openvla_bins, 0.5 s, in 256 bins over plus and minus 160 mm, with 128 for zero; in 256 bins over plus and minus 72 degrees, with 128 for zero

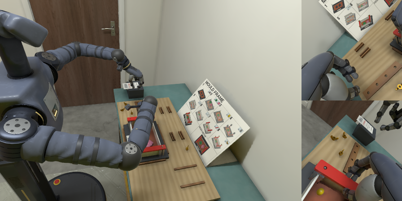R -54 94 1083, -6 76 65, -23 -65 73, 18, tips 15 29 124, 24 63 125, 7 62 126, -10 43 56, -21 40 55. L -93 -87 1178, -7 79 61, -100 -4 -7, 13, tips 15 -33 124, 24 -61 125, 6 -61 125, -10 -40 66, -21 -39 60. Base. Camera 847, 7 -78 -62

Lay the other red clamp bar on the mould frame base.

127 130 130 128 128 128 10 128 128 128 128 128 128 128 128 128 128 128 128 128 128 128 128 128 128 128 128 128 33 128 128 128 128 128 128 128 128 128 128 128 128 128 128 128 128 128 128
